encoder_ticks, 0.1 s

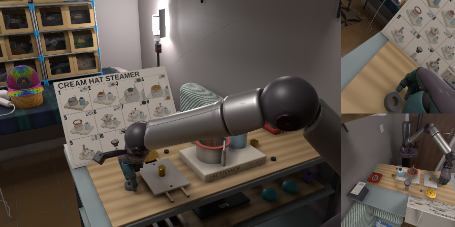R joints -64 50 -31 70 -13 43 59, 570 402 29, 2 -7 -100, 100 -9 3, 28, tips 15 17 125, 15 77 125, 6 43 74, -10 40 66, -21 39 60. Torso joints 592. Base. Camera -161 690 586, 79 -47 -40, -52 -85 -2
1321,2616,1693,2844,1903,2536,2718,28,15,17,125,15,77,125,6,43,74,-10,40,66,-21,39,60,592,0,0,2048

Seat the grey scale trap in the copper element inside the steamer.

1321,2616,1693,2844,1904,2536,2718,23,15,23,125,15,72,125,6,43,74,-10,40,66,-21,39,60,592,0,0,2048
